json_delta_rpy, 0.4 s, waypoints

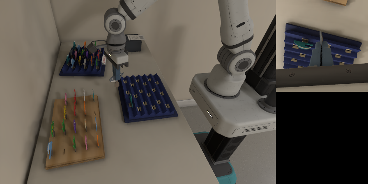R 554 -43 154, 0 0 -100, 33 -94 0, 1. Base. Camera 621 550 590, -20 -73 -65, -97 22 6

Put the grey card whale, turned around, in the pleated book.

{"arm": {"position": {"x": -25.3, "y": -16.4, "z": -2.2}, "rotation": {"roll": -0.2, "pitch": 0.1, "yaw": 46.1}, "grip": 0.00}, "base": {"forward": 0.1, "left": 0.0, "turn_left": 0.0}}
